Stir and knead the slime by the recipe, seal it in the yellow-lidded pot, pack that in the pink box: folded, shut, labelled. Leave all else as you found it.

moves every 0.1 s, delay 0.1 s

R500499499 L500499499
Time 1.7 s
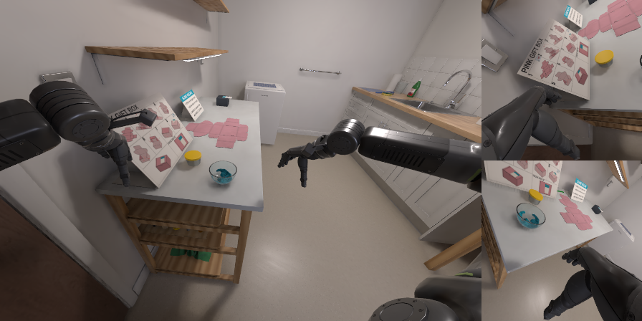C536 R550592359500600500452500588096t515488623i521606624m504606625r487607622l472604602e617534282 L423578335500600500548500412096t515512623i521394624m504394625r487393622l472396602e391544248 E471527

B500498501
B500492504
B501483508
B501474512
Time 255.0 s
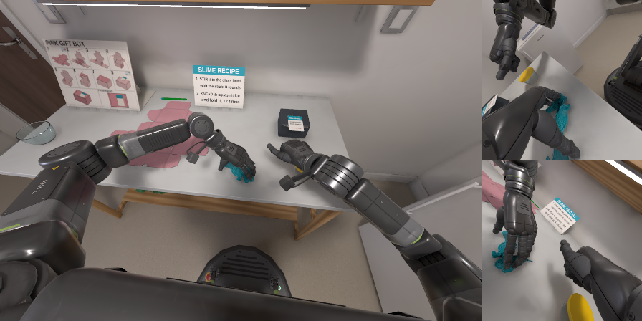C555 R531614326490595529471470591000t554600578i523546556m505545553r488542547l471544550e605607252 L490630326501600500404501529096t515512623i521393624m504390624r487394622l473400605e400579300 E507550

R496500500 L492463501500497500500
R477506503 L481465503500487500500e478480492
R456513507 L470479505500477500500e467483481
R443516509 L461490507500471500500e462486473
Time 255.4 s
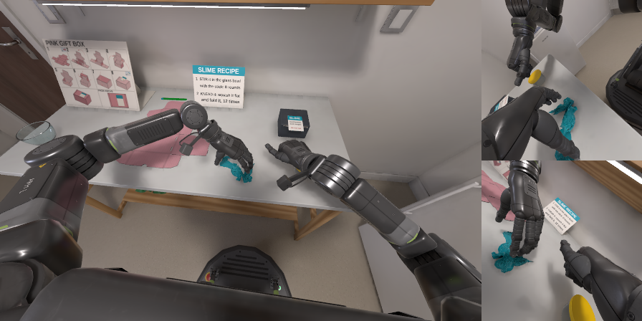C555 R525616327490595529471470591000t554600578i523546556m505545553r488542547l471544550e596611257 L485618327500600500401500517096t515512623i521394624m504393625r487393622l472396602e391572296 E507550

R442516509501500499500 L458493507500470500500
R444516508e452514519 L458493506500471500500
R445516508e453510516 L459493506500471501500
R447517508e454508512 L459493507500470501500
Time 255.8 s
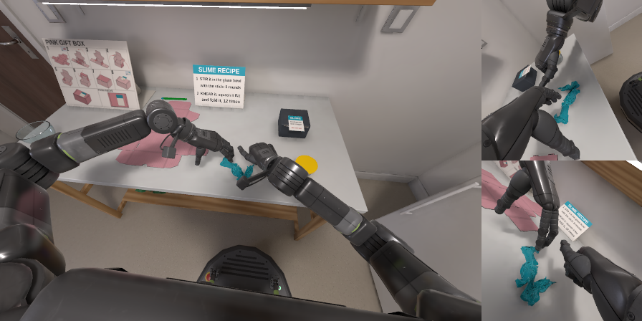C555 R502623331491595529470470591000t554600578i523546556m505545553r488542547l471544550e577617265 L468615330500600500403501475096t515512623i521394624m504393625r487393622l472396602e378567283 E507550

R452520507e458507507 L462493507500472500500
R468527505e475507499 L476495504500482500500
R486532502
R499527500
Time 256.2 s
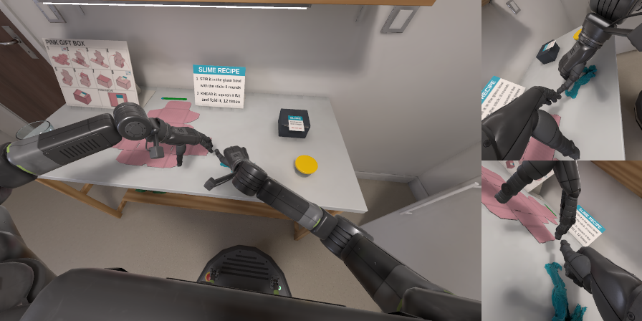C555 R485633334491595529470470591000t554600578i523546556m505545553r488542547l471544550e565620266 L456614332501600500416501445096t515512623i521394624m504393625r487393622l472396602e372564275 E507550

R502519499 L502499500
R502513500
R501512499
R501508499
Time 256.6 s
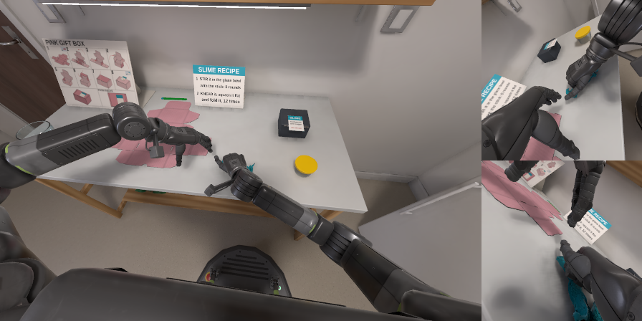C555 R485641334491595530470469590000t554600578i523546556m505545553r488542547l471544550e565622263 L455613332500600500416500445096t515512623i521394624m504393625r487393622l472396602e372564275 E507550

R501505499500500500500
hold
R501502499
R502483499
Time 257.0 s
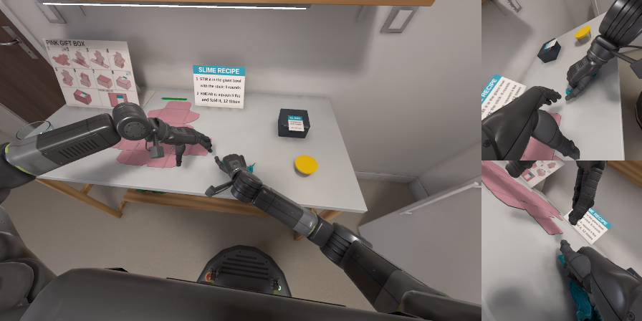C555 R484641335491595530470468590000t554600578i523546556m505545553r488542547l471544550e565622263 L455614333500600500416500445096t515512623i521394624m504393625r487393622l472396602e372564275 E507550

R505463498e502491513
R517454496e511489513
R530460493e522490507
R541468491e531492500
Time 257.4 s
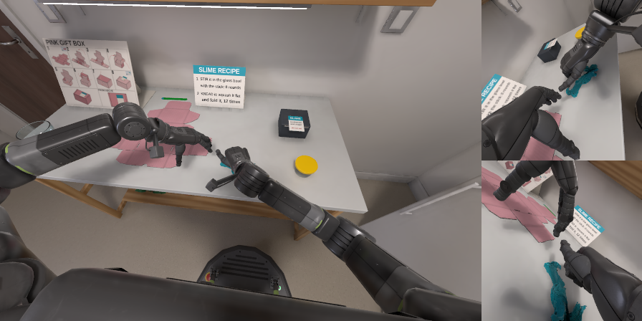C555 R491626333491595530470469590000t554600578i523546556m505545553r488542547l471544550e570618266 L456614332500600500416500446096t515512623i521394624m504393625r487393622l472396602e372564275 E507550

R546472490e537491496
R549474489
R546475489
R529484493
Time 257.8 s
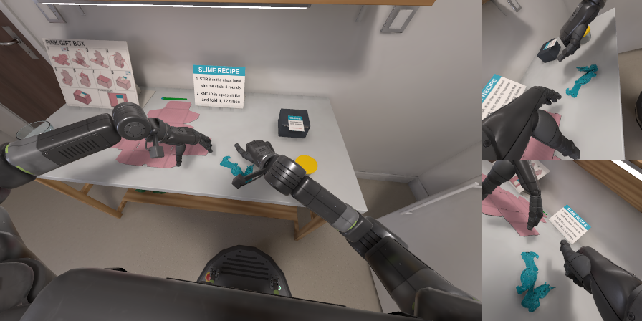C555 R510615329491595530470468590000t554600578i523546556m505545553r488542547l471544550e585614264 L455614332500600500416500446096t515512623i521394624m504393625r487393622l472396602e372564275 E507550

R512494497
hold
hold
hold
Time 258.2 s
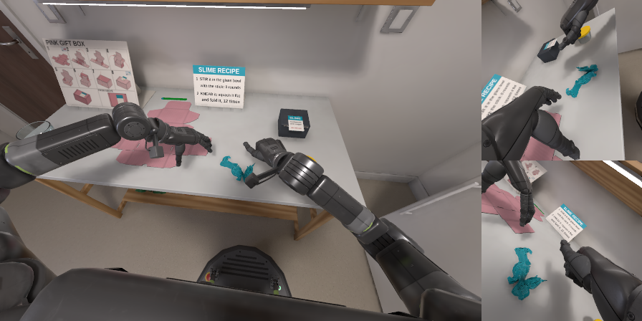C555 R512614328491595530470469590000t554600578i523546556m505545553r488542547l471544550e588613263 L455614332500600500416500446096t515512623i521394624m504393625r487393622l472396602e372564275 E507550

Lt500503499i500496498m500499499r500499500
Lt499511495i500487493m500492495r500495498l500498499
Lt499517490i500484490m500484490r500488493l499492494
Lt502519486i500479484m500482487r500481487l499487490
Lt500514488i500487489r501485489l498482483
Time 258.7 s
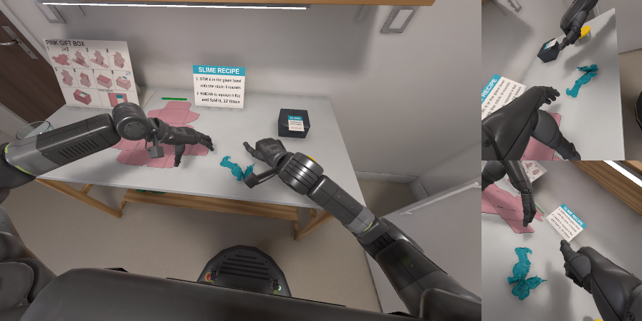C555 R512614328491595530470469590000t554600578i523546556m505545553r488542547l471544550e587613263 L455614332500600500416500446096t514526616i521381616m504383619r487386618l472392600e372564275 E507550

Lt501508493i500492493m500490492
Lt498503497r500493494
Lt500501498l499495494
R504499499 L503499499500502500500l499497496
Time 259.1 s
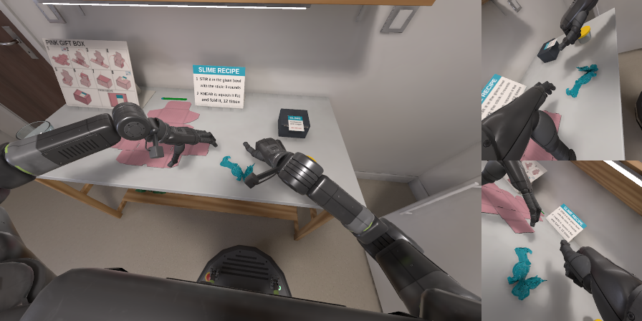C555 R512614328491595530470469590000t554600578i523546556m505545553r488542547l471544550e587613263 L455614333500600500416500446096t515536607i521370607m504370609r488371607l471378588e372564275 E507550

R519499497 L516501499500513500500l499497496
R537499495 L531503498500525500500
R547500494500500501500 L540504498500532500500
R545499494 L541504499500534500500
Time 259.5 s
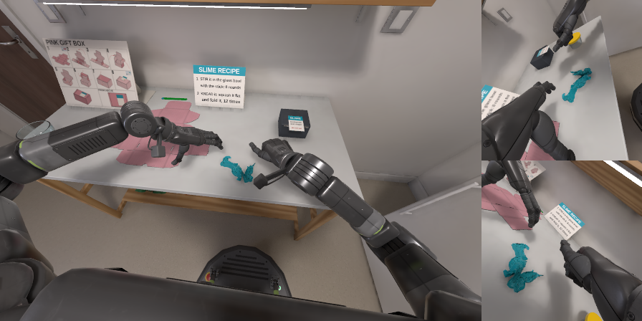C555 R522613327491595530470469590000t554600578i523546556m505545553r488542547l471544550e599611256 L464615332500600500406500467096t515536606i521370607m504370608r487369605l470377586e379567284 E507550

R527499496 L539504499500533500500
R509499498 L538504498500533500500
R500499499 L537505498500533500500
L535507498500532500500e544507530
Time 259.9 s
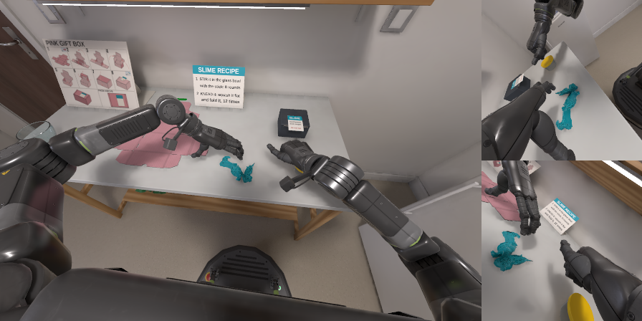C555 R531614326490595530471469590000t554600578i523546556m505545553r488542547l471544550e604608251 L479617332500600500401500515096t515536606i521370607m504370608r487369605l470377586e394573298 E507550

L528513498500524500500e536507521
L520520499501515500500e525509512
Re502497502 L509528498500507500500e514513503
L503530499e507514498
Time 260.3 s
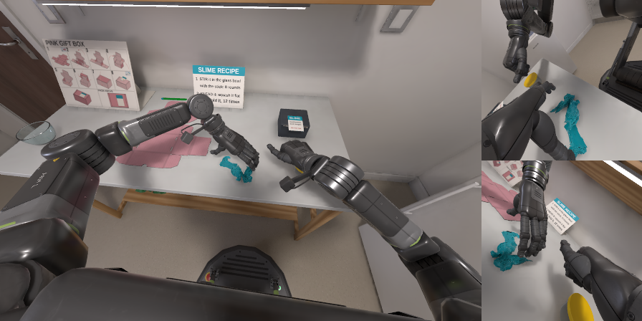C555 R531614326490595530471469590000t554600578i523546556m505545553r488542547l471544550e604608251 L490624331499600500410500544096t515536606i521370607m504370608r487369605l470377585e405577304 E507550

L500526499e503512497
L499519499501500499500
L499509500
L500502500
